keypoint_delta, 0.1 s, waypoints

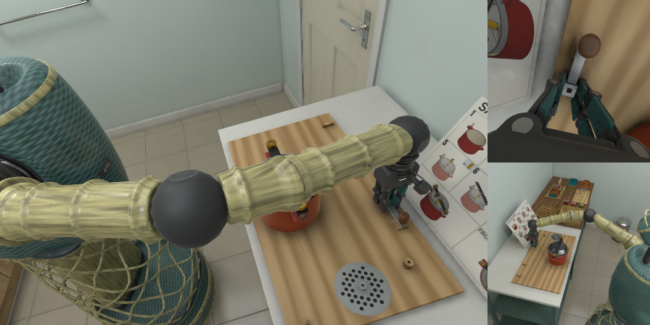R 271 713 491, 0 100 1, -97 0 -25, 22. Camera 747, -11 72 69, 99 16 0

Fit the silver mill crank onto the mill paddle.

R495466501480500494522500505
